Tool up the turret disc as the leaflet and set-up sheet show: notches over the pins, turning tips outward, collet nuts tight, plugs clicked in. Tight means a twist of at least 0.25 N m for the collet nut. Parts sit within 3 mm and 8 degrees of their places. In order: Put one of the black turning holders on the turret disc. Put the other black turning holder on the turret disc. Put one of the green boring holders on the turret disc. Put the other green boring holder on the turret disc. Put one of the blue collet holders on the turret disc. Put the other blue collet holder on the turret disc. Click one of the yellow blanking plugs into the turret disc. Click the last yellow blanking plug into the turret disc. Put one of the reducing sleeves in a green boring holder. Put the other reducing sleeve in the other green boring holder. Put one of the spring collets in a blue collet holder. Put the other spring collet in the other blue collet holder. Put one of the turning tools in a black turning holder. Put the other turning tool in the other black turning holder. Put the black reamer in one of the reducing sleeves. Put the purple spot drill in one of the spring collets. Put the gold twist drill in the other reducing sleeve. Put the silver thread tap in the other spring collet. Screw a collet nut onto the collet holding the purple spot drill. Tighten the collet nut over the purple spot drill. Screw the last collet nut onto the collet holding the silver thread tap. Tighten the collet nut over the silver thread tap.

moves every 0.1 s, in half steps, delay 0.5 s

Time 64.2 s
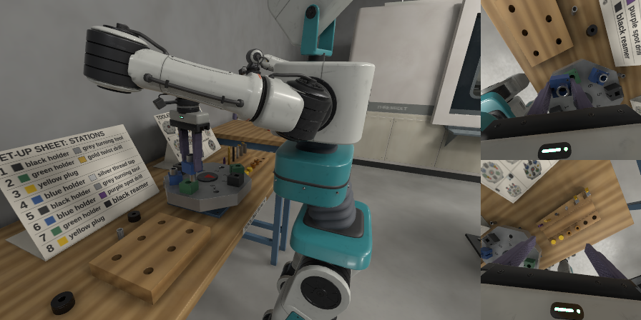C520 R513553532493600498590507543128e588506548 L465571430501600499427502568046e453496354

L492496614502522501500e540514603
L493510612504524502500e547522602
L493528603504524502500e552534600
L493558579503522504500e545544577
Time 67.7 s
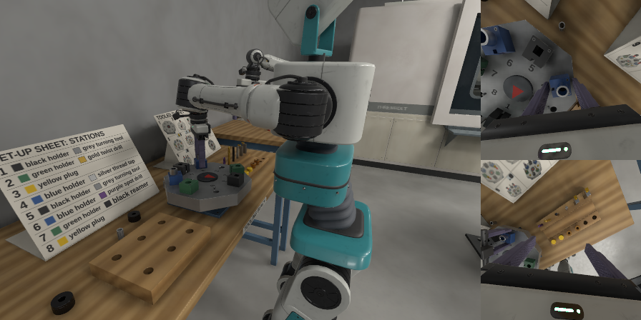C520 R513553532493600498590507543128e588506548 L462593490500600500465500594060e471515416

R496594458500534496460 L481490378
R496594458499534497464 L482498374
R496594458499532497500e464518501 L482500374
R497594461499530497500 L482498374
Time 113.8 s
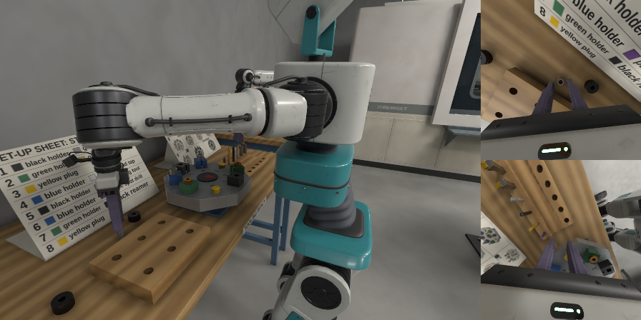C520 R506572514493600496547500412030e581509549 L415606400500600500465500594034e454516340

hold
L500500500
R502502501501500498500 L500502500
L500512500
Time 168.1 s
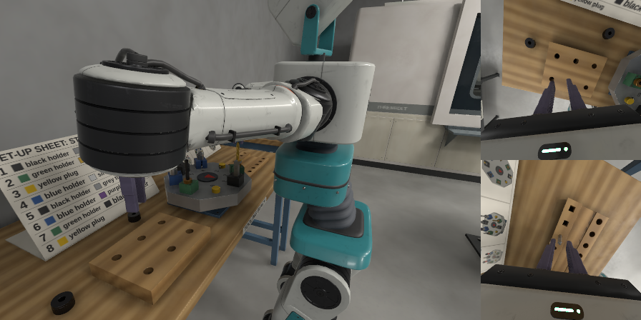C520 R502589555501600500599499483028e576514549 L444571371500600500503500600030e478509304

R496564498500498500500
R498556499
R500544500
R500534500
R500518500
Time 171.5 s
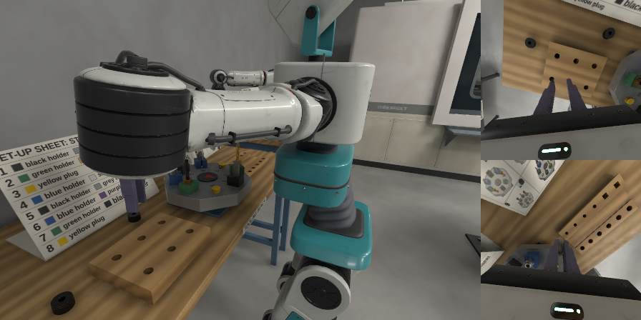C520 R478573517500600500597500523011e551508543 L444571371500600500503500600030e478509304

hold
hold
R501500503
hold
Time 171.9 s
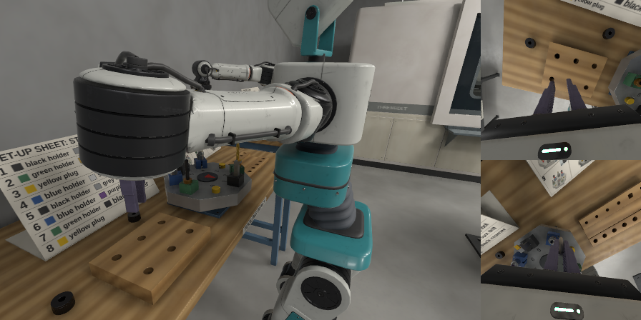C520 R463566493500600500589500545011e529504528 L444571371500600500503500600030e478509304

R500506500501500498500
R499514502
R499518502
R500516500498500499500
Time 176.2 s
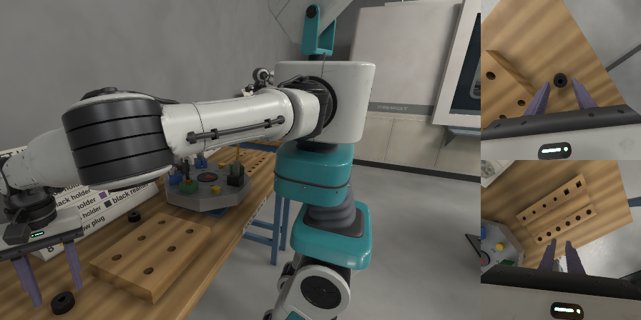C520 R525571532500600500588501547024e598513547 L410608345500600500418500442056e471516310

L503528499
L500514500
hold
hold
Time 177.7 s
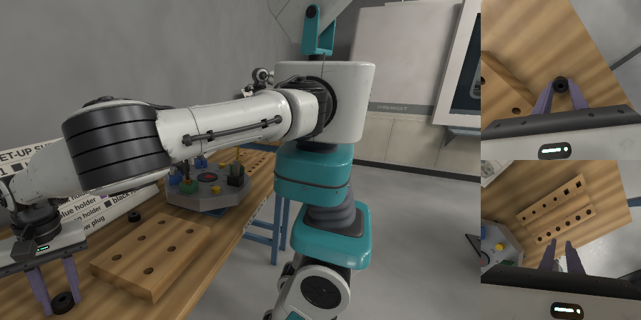C520 R525571532500600500588500547024e598513547 L410616345500600500418500442037e470518311

L500462500
L500428500
L500444500
L501482498
hold
L500500500
L503496508500496500500
L513478542500476500500
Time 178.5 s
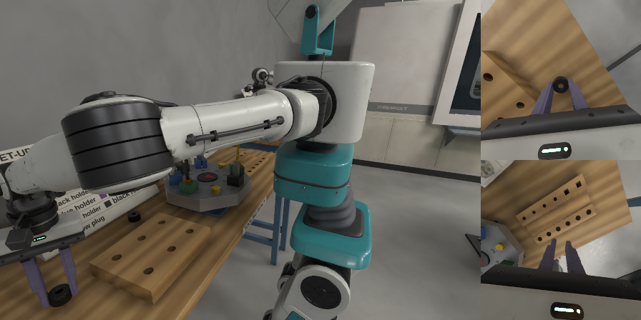C520 R525571532500600500588500547024e598513547 L410606345499600500418500442037e472516309

L526458581500456500500
L531448597500446500500e483478521
L533448598500442500500
L533448598501440498500
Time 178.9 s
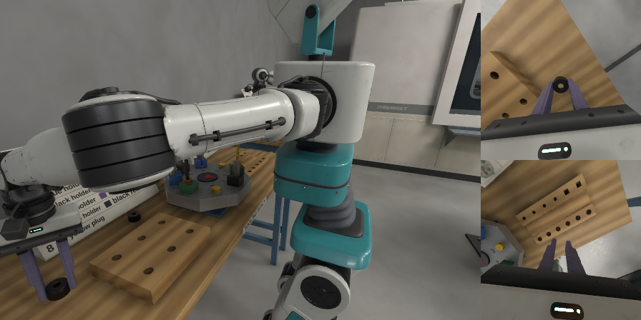C520 R525571532500600500588500547024e598513547 L410606345500600500419500442037e472515309

L533450598501440498500
L533448598501440498500
L533448598501440498500
L531448597502440501500e471468557
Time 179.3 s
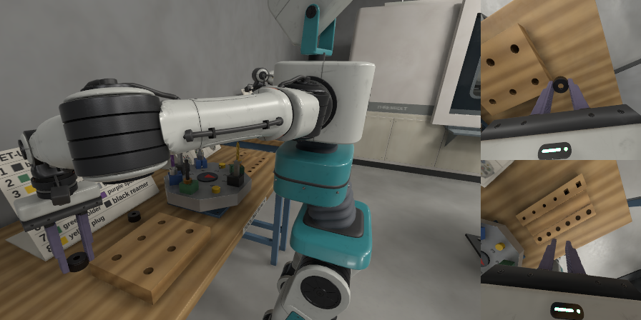C520 R525571532500600500588500547024e598513547 L416597362499600500442499418037e469512313

L531450597500440500500
L533448598501440498500
L533450598501440498500
L531450597502440501500
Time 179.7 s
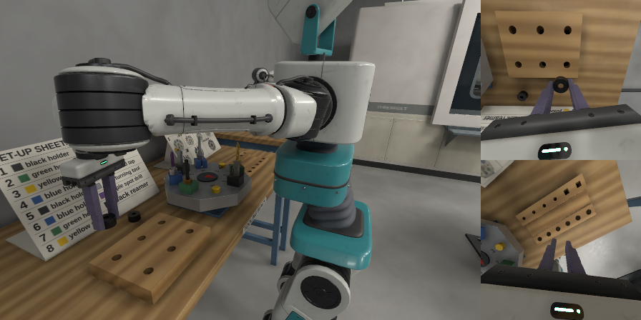C520 R525571532500600500588500547024e598513547 L423585384500600500484500401037e462507323

L531448597502440501500
L531448597500440500500
L533452598501440498500e498462588
L534456600504440500500e504464584
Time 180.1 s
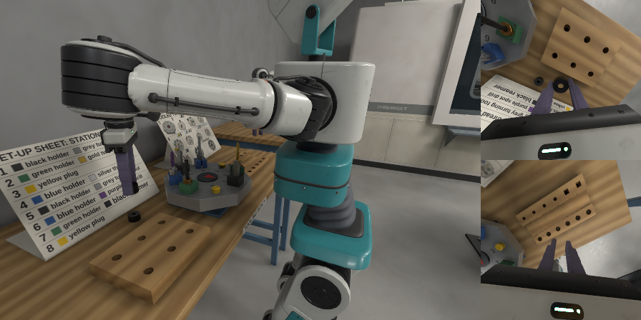C520 R525571532500600500588500547024e598513547 L429575403500600500523500403037e457502333

L534466600506440501500e509470584
L530500592502444501500
L524532576498452499500
L515530543498470499500
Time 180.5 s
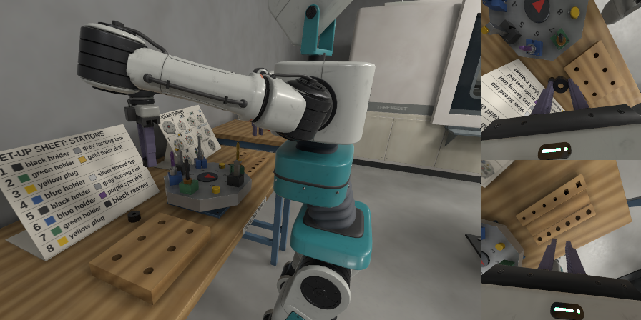C520 R525571532500600500588500547024e598513547 L436563427500600500568500427037e454493356

L505510513
hold
hold
L496512498
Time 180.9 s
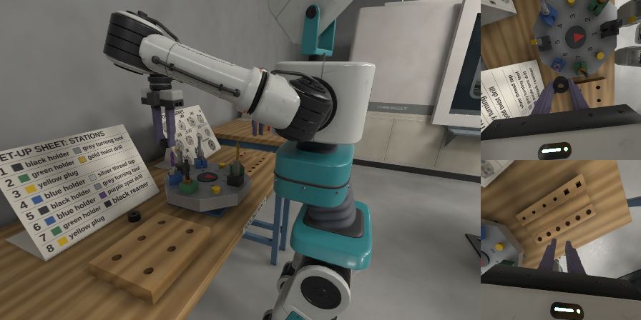C520 R525571532500600500588500547024e597513547 L442558445499600501591501458037e455489371

L496528500
L496538498
L498538499
L500524500
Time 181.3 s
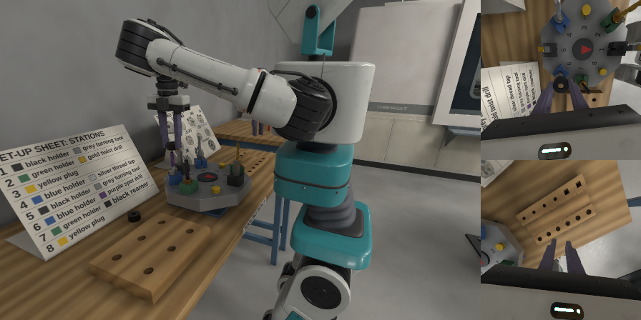C520 R525571532500600500588500547024e598513547 L444562451500600500596500471037e456490377

hold
hold
hold
L500534500
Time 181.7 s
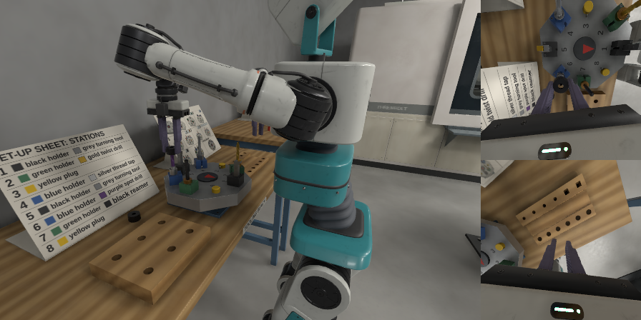C520 R524571532500600500588500547024e598513547 L444569451500600500596500470037e455494377

L500564500
L500558500
L500532500
L500514500
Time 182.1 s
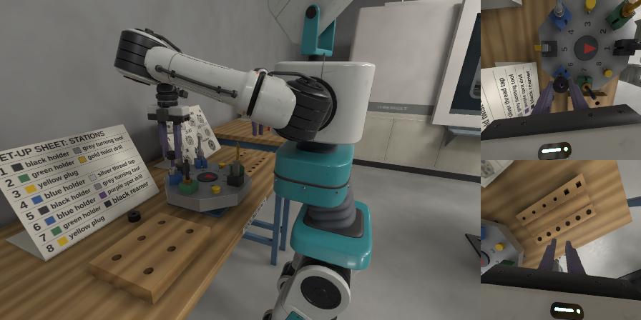C520 R525571532500600500588500547024e598513547 L444571451500600500596500470037e454494377

hold
hold
L501504498500548500500
L501504498500596500500
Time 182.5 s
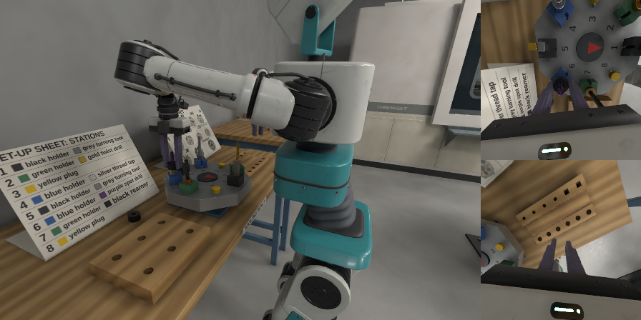C520 R524571532500600500588500547024e598513547 L444582451500600500596500470037e453499378

L501504498500614500500
L501504498500616500500
L501504498500616500500
L501504498500616500500
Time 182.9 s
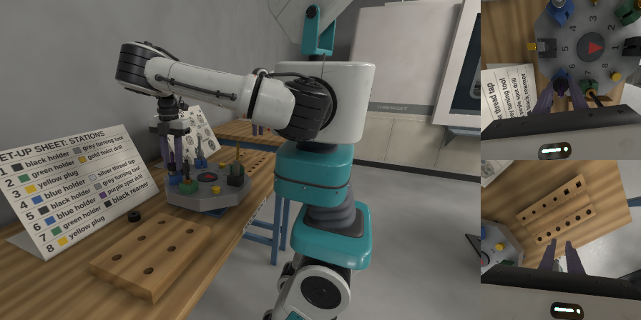C520 R525571532500600500588500547024e598513547 L444582451500600500590500457037e453500378

L502504496500618500500
L502504496500618500500
L502504496500616500500e498506499
L502504496500616500500
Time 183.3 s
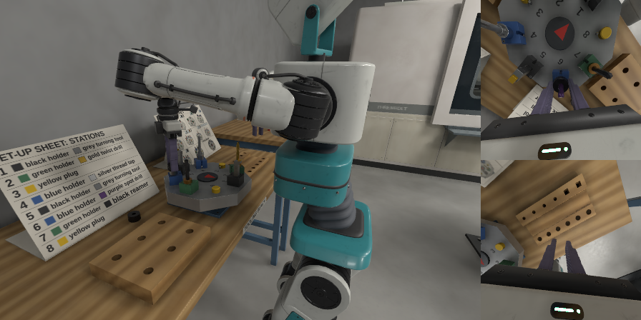C520 R525571532500600500588500547024e598513547 L443582451500600500537500407037e453502378

L502504496500616500500
L500504496500616500500
L500504496498616499500
L500504496498616499500
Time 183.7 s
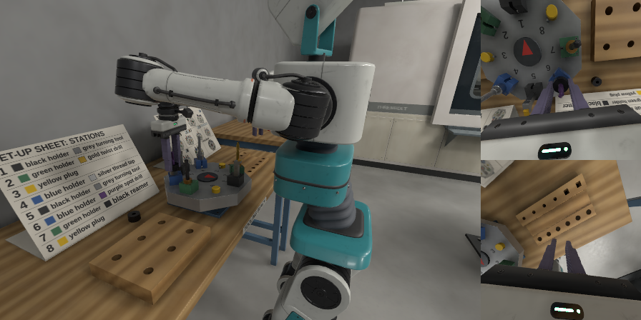C520 R525571532500600500588500547024e598513547 L443582451500600500443500418037e452505377

L500504496500616500500
L498504495500616500500e499502497
L498504495500616500500
L498504495499616502500
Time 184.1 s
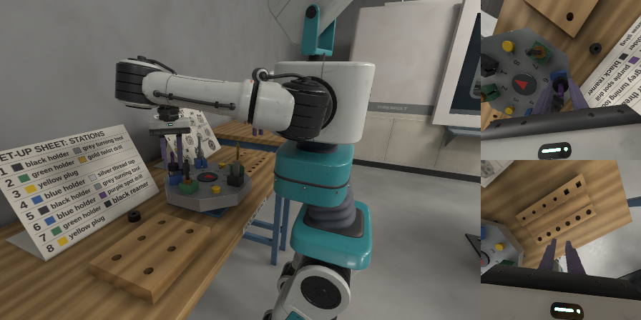C520 R525571532500600500588500547024e598513547 L444582452500600501400500491037e452507377

L497504496499616502500
L497504496499616502500
L497504496499616502500
L497504496500616500500
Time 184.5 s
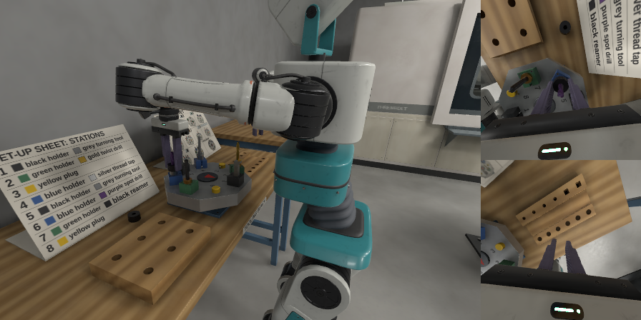C520 R525571532500600500588500547024e598513547 L444582451500600501429500570037e452508376

L497504496500616500500
L496504498500616500500
L496504498500616500500
L498504499502608501500e499500497
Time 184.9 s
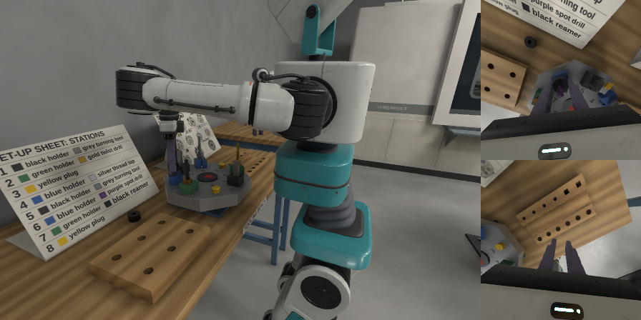C520 R525571532500600500588500547024e598513547 L444582451500600500508500600037e452509377

L498504499500568500500
L498504499500526500500
hold
hold
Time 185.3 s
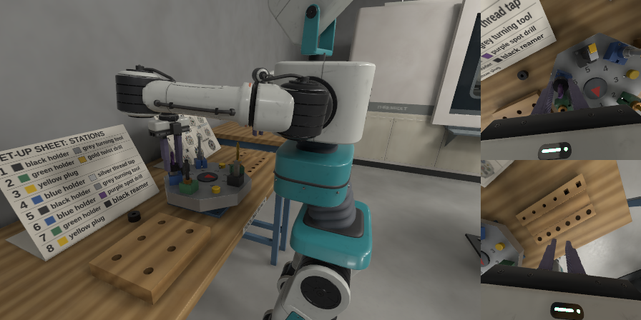C520 R525571532500600500588500547024e598513547 L444582451500600500582500558037e451511377

L498504499500500500514
L498504499500500500510
hold
hold
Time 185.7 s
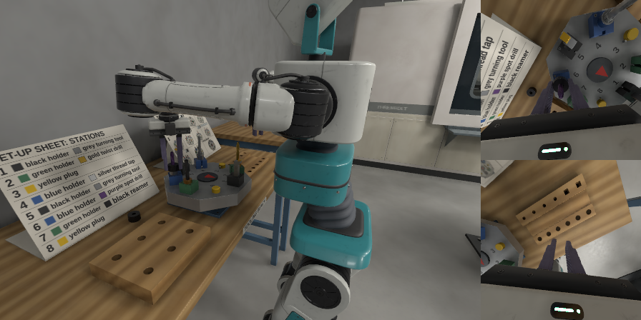C520 R525571532500600500588500547024e598513547 L444582451500600500595500530037e451510376

hold
hold
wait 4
L500500500500450500500
L500500500500400500500
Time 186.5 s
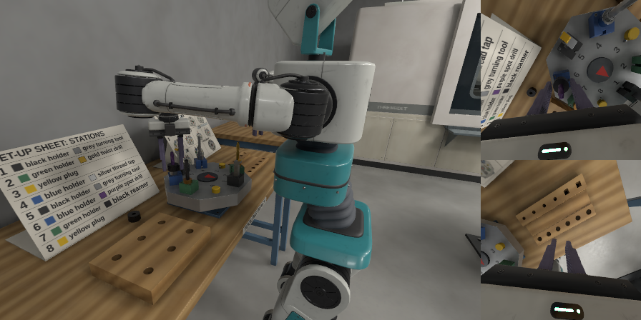C520 R525571532500600500588500547024e598513547 L444583451500600500595500530047e451511376

L500500500500384500500
L500500500500384500500
L502498501500384500500
L502498501501384498500e501488503
L500500500501384498500
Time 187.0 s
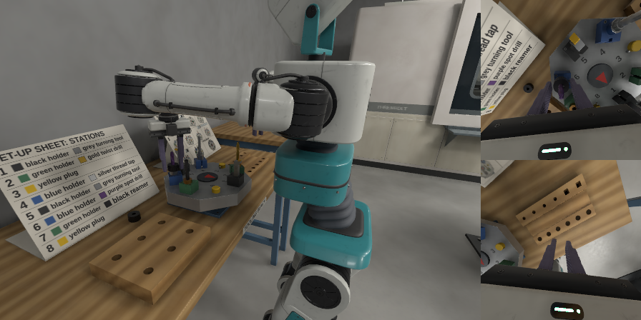C520 R525571532500600500588500547024e598513547 L444583451500600500584500554047e451511376

L499500502500382500500
L500500500500382500500
L500498500500384500500
L500498500500384500500
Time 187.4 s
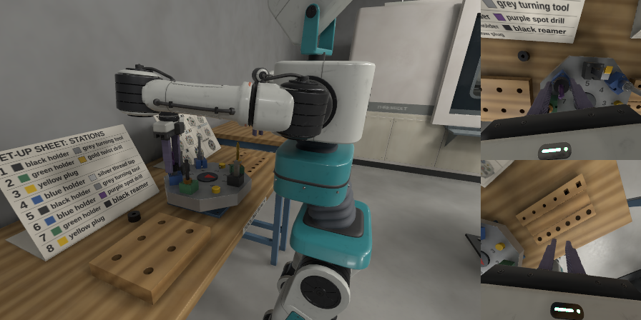C520 R525571532500600500588500547024e598513547 L444582451500600500501500600047e452509376

L500500500500382500500
L500500500500382500500
L500500500500384500500e502488501
L500500500500384500500
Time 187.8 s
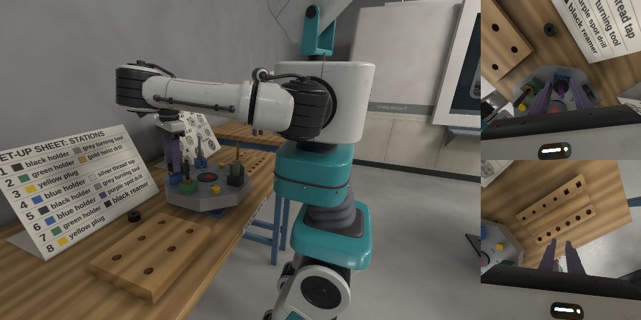C520 R525571532500600500588500547024e598513547 L444582451500600500423500564047e452508377

L500498500500384500500
L500500500500384500500
L500500500500382500500
L500500500500382500500
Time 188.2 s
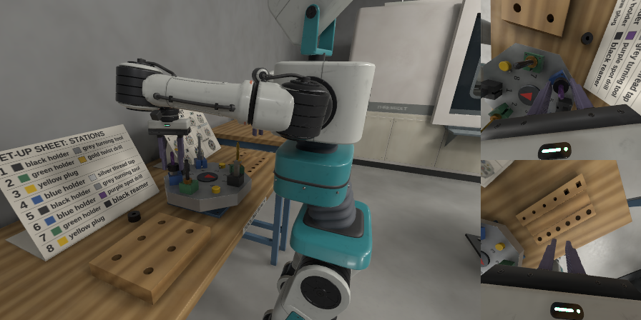C520 R525571532500600500588500547024e598513547 L444582451500600500402500480047e452506377

L500498500500384500500e503484499
L500500500500384500500
R500500500 L502500501500384500500
L499500502500382500500
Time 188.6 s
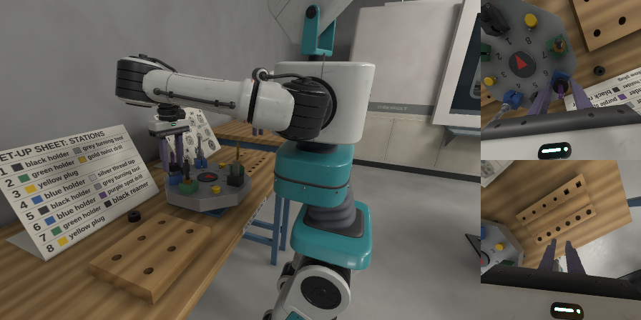C520 R525571532500600500588500547024e598513547 L444582451500600500453500412047e452505377

L499498502500382500500
L500500500500384500500
L501500498500392500460
L500500500500432500460
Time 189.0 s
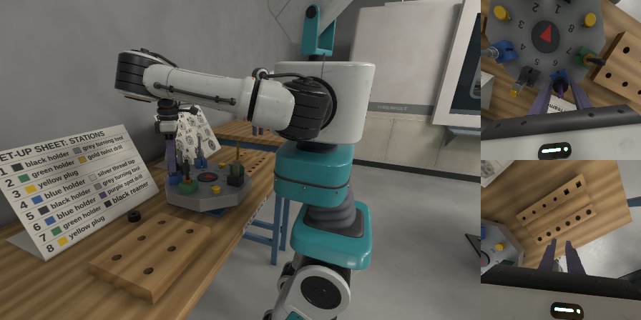C520 R525571532500600500588500547024e598513547 L444582451500600500539500408047e453502377

L500500500500476500460
hold
hold
L500500500500500500464
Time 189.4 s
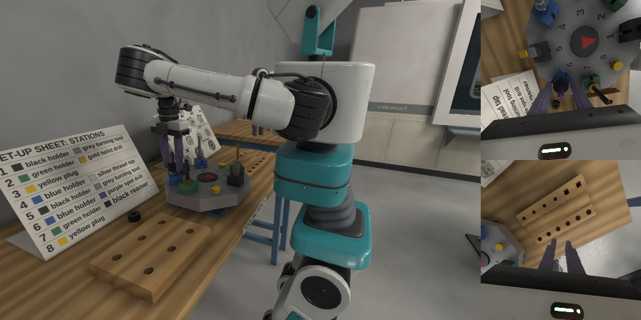C520 R525571532500600500588500547024e598513547 L444582451500600500595500470047e453500378

hold
hold
L500500500500550500500
L500500500500600500500
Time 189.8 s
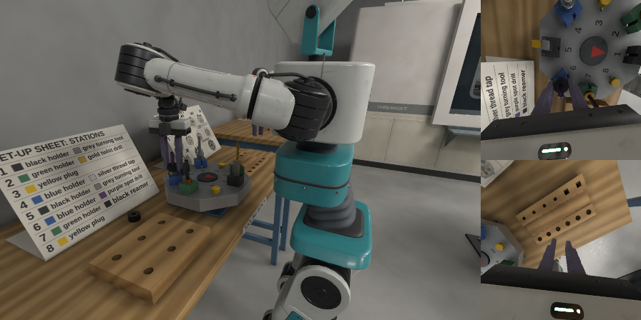C520 R524571532500600500588500547024e598513547 L444582451500600500598500480036e453500378

L500500500500616500500e498506499
L500500500500616500500
L500500500500618500500
L500500500500618500500
L500500500500618500500
L501500498499616502500
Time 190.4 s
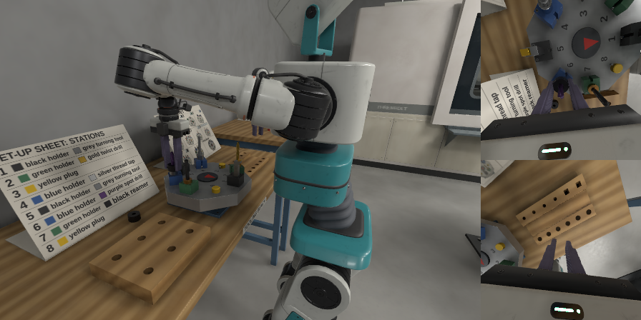C520 R524571532500600500588500547024e598513547 L444582451500600500578500437036e453501377

L501500498499616502500
L501500498500618500500
L501500498500618500500
L501500498500618500500
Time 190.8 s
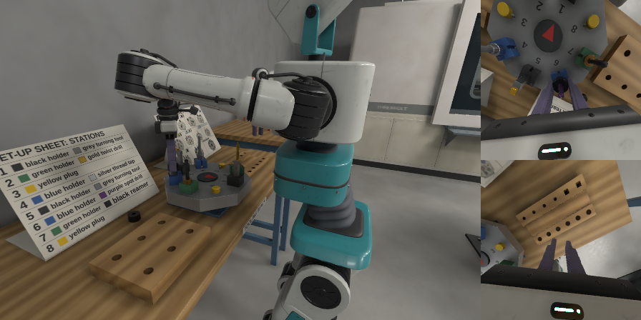C520 R524571532500600500588500547024e598513547 L444582451500600500500500400036e452504377

L501500498500618500500e500502500
L500500500502618501500
L500500500502618501500
L500500500500616500500
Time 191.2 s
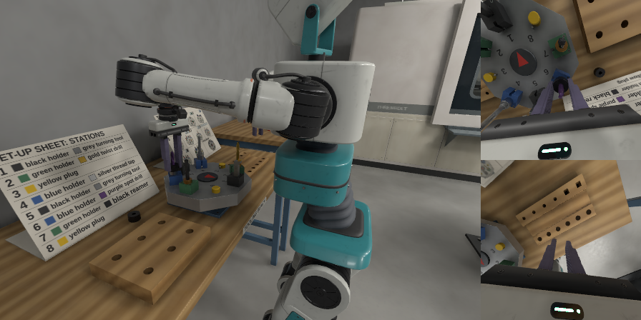C520 R524571532500600500588500547024e598513547 L444582451500600500430500428036e452506377

L500500500500616500500
L500500500502618501500
L500500500502618501500
L500500500500618500500
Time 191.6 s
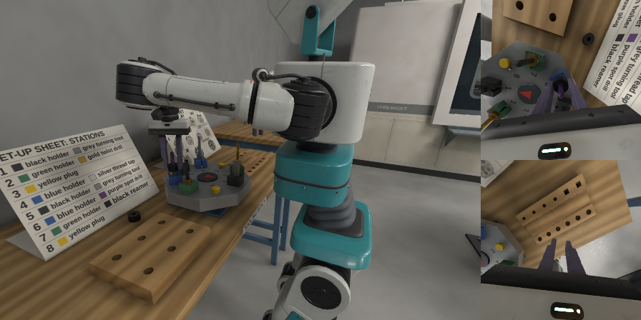C520 R525571532500600500588500547024e598513547 L444582451500600500402500521036e452507377

L500500500500618500500e500498500
L500500500501616498500
L500500500501616498500
L500500500502618501500
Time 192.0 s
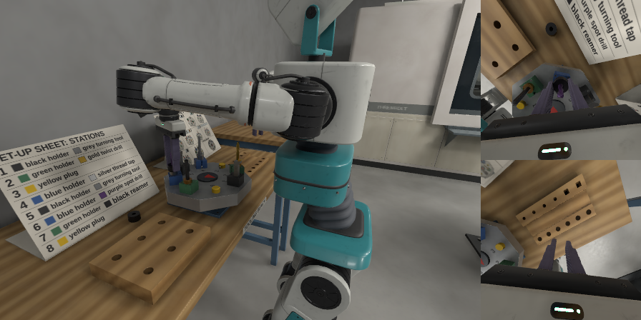C520 R524571532500600500588500547024e598513547 L444582451500600500454500589036e452509377

L500500500500618500500
L500500500500610500514
L500500500500568500511
L500500500501524498500
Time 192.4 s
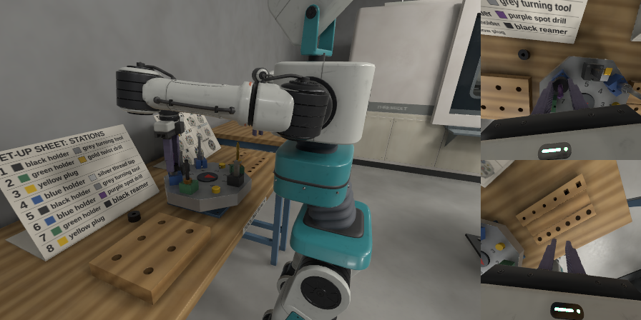C520 R524571532500600500588500547024e598513547 L444582451500600500540500592036e452510377

hold
hold
hold
hold
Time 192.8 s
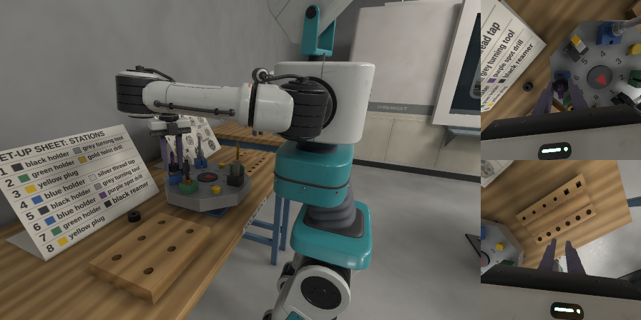C520 R524571532500600500588500547024e598513547 L444582451500600500594500533036e451511377

hold
hold
hold
L500500500500450500500
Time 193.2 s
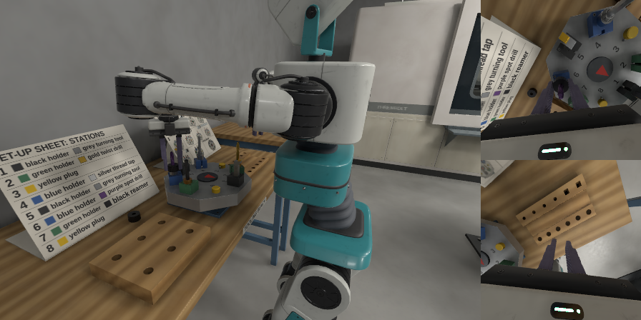C520 R524571532500600500588500547024e598513547 L444582451500600500596500529047e451511376

L500500500500400500500
L500500500500384500500e501486503
L500500500500384500500
L500498500500384500500
L500500500500382500500
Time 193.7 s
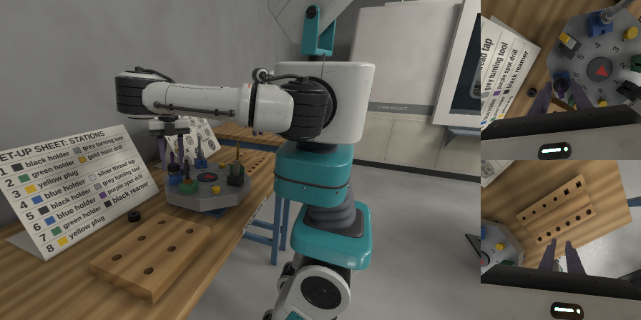C520 R524571532500600500588500547024e598513547 L444582451500600500594499533047e451511376

L500500500501382498500
L500500500501382498500
L500500500500382500500
L500500500500384500500
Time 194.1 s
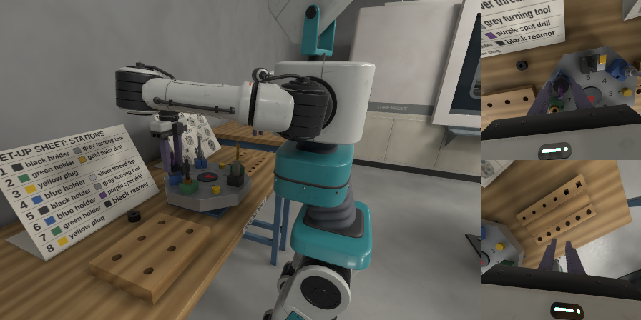C520 R525571532500600500588500547024e598513547 L444582451500600500524500597047e452509376

L500500500500384500500
L500500500501382498500
L500500500501382498500e501490503
L500500500500382500500
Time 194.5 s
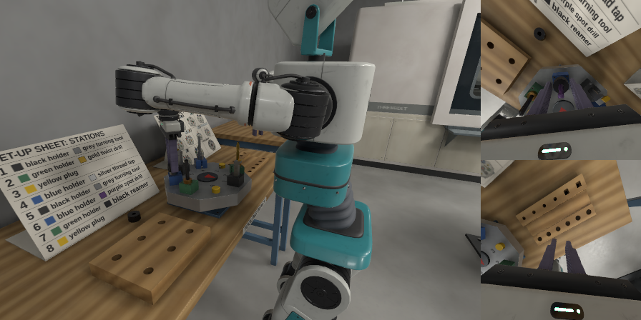C520 R524571532500600500588500547024e598513547 L444582451500600500439500580047e452508377

L500500500500384500500
L500500500500384500500
L498500499500382500500
L500500500500382500500
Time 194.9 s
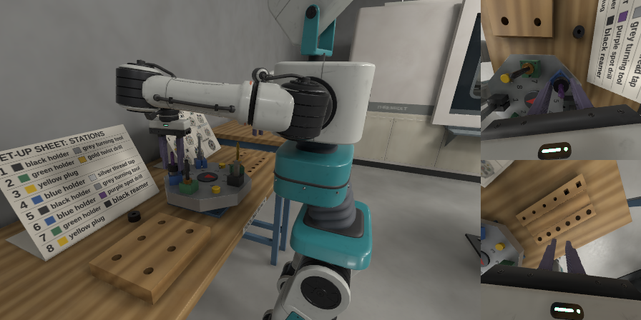C520 R524571532500600500588500547024e598513547 L444582451500600500400500503047e452507377

L500500500500384500500e503484499
L502500501500384500500
L500500500500382500500
L500500500501382498500
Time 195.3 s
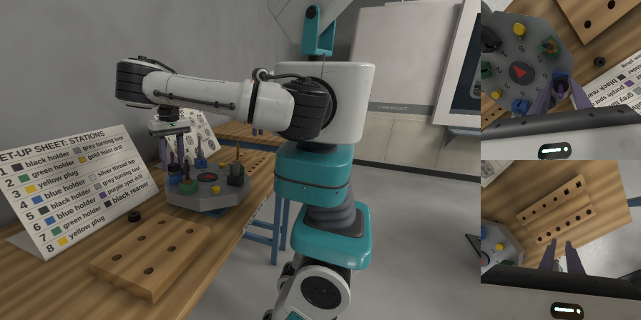C520 R524571532500600500588500547024e598513547 L444582451500600500435500424047e452506377

L500498500501384498500
L500500500500384500500
L500500500498382499500
L500500500498390499460
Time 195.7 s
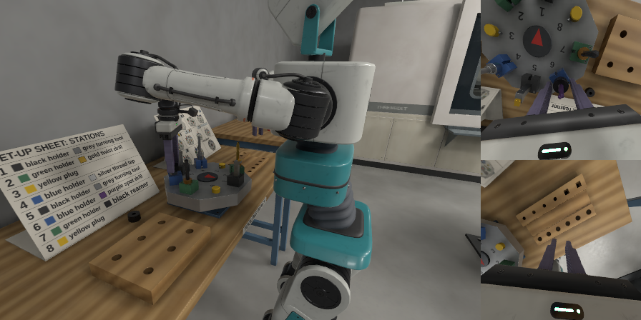C520 R524571532500600500588500547024e598513547 L444582451500600500507500400047e452503377

L500500500500432500460
L500500500500476500460
hold
hold
